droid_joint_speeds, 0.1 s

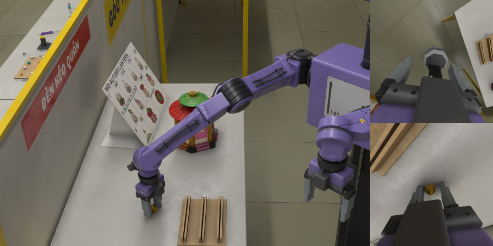R joints 95 3 -33 47 58 -66 -115, 619 -410 15, 0 0 -100, 98 21 0, 44. L joints 144 25 38 90 -14 -90 62, 528 181 327, 0 0 -100, 0 -100 0, 94. Torso joints 815. Base. Camera 1454 718 1239, -56 -63 -54, -73 69 -5

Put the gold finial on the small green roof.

[0.00, 0.00, 0.00, 0.00, 0.00, 0.00, 0.00, 0.53, 0.00, 0.00, 0.00, 0.00, 0.00, 0.00, 0.00, 0.00, 0.000, 0.000, 0.000, 0.00]
